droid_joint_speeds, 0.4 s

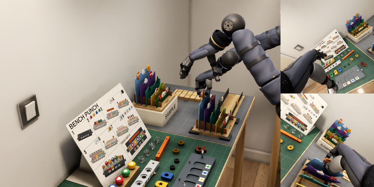R joints 61 -1 -81 92 21 -98 83, 498 122 189, 5 -1 -100, 100 -1 5, 0, tips 15 37 124, 16 57 125, 6 45 63, -10 42 56, -22 42 51. L joints 3 73 39 118 79 -100 17, 404 460 431, 0 0 -100, -100 0 0, 96, tips 15 12 123, 21 -106 124, 4 -106 125, -13 -107 122, -28 -104 102. Torso joints 812. Base. Camera 50 1599 929, 42 -80 -43, -89 -45 -4

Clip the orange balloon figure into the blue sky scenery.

[0.10, -0.06, -0.13, -0.11, 0.10, 0.08, 0.11, 1.00, 0.003, 0.000, -0.001, 0.000, 0.000, 0.000, 0.000, 0.000, 0.000, 0.000, 0.003, -0.004, 0.000, 0.000, 0.000, 0.00, 0.00, 0.00, -0.01, 0.00, 0.00, -0.01, 0.00, 0.000, 0.000, 0.000, 0.000, 0.000, 0.000, 0.000, 0.000, 0.000, 0.000, 0.000, 0.000, 0.000, 0.000, 0.000, -0.002, 0.000, 0.000, 0.000]
